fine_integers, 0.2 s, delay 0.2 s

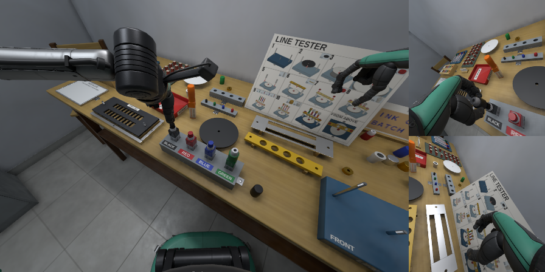R 492 -423 200, 0 0 -100, 98 20 0, 47, tips 15 16 125, 24 77 125, 6 78 125, -9 41 66, -21 39 60. L 465 89 159, 6 1 -100, -97 -23 -6, 20, tips 14 -28 124, 23 -63 125, 6 -63 125, -10 -43 56, -22 -41 51. Base. Camera 168 -3 428, 63 -2 -78, -3 -100 1
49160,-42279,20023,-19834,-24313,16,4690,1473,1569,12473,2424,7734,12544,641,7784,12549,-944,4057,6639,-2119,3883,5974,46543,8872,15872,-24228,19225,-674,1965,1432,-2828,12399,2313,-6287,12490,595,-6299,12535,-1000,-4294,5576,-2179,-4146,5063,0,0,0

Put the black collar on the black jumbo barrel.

49145,-42261,20042,-19835,-24316,15,4666,1481,1529,12475,2432,7727,12539,637,7725,12541,-946,4064,6650,-2100,3883,5977,46531,8833,15489,-24231,19223,-694,486,1521,-4175,12010,2229,-5597,12289,551,-5668,12239,-1012,-4320,5559,-2140,-4147,5061,2,4,1
